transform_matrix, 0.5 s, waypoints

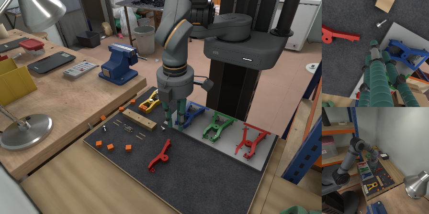R 524 12 69, -1 1 -100, -38 -92 0, 28. Base. Camera 902 260 529, -59 -48 -65, -59 81 -7
matrix: 0.925 -0.380 -0.010 0.524 -0.380 -0.925 0.006 0.012 -0.011 -0.002 -1.000 0.069; gripper: 0.028
base: 0.000 0.000 0.000

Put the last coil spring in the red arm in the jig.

matrix: 0.534 -0.846 -0.005 0.586 -0.846 -0.534 0.000 -0.132 -0.003 0.004 -1.000 0.058
